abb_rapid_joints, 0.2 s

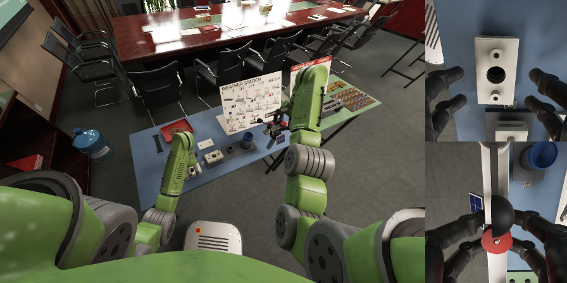R joints 10 21 72 19 121 147 81, 595 -287 274, -1 0 -100, 86 51 -1, 16, tips 18 -15 145, 18 17 145, -18 17 145, -18 -16 145. L joints -6 -18 38 91 124 143 -20, 417 159 75, 0 -1 -100, 87 50 -1, 72, tips 18 44 146, 18 -44 147, -18 -44 146, -18 43 146. Torso joints 753. Base. Camera 105 7 808, 56 6 -83, 10 -99 0
T_ROB_R: MoveAbsJ [9.8,20.7,72.3,18.8,120.8,146.7,80.6], vmax, fine, tool0;
T_ROB_R: g_MoveTo 16.3;
T_ROB_R: Set_thumb [17.9,-15.4,145.3];
T_ROB_R: Set_index [18.4,17.0,145.2];
T_ROB_R: Set_middle [-18.4,16.8,145.2];
T_ROB_R: Set_ring [-18.4,-15.6,145.1];
T_ROB_L: MoveAbsJ [-6.2,-18.2,38.1,90.6,124.1,143.2,-20.3], vmax, fine, tool0;
T_ROB_L: g_MoveTo 71.9;
T_ROB_L: Set_thumb [18.4,44.0,146.4];
T_ROB_L: Set_index [18.4,-43.9,146.6];
T_ROB_L: Set_middle [-18.4,-43.6,146.3];
T_ROB_L: Set_ring [-18.4,43.5,146.4];
Set_torso [752.6];
Set_base [0.0,0.0,0.0];

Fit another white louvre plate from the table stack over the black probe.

T_ROB_R: MoveAbsJ [9.8,20.7,72.6,18.7,120.6,146.8,80.5], vmax, fine, tool0;
T_ROB_R: g_MoveTo 1.7;
T_ROB_R: Set_thumb [18.0,22.7,118.4];
T_ROB_R: Set_index [19.4,-36.0,99.2];
T_ROB_R: Set_middle [-17.4,-35.4,104.1];
T_ROB_R: Set_ring [-17.4,35.2,101.2];
T_ROB_L: MoveAbsJ [-5.9,-18.3,37.6,90.8,124.4,142.5,-20.1], vmax, fine, tool0;
T_ROB_L: g_MoveTo 72.3;
T_ROB_L: Set_thumb [18.4,43.6,146.4];
T_ROB_L: Set_index [18.4,-44.2,146.6];
T_ROB_L: Set_middle [-18.4,-43.9,146.3];
T_ROB_L: Set_ring [-18.4,43.8,146.4];
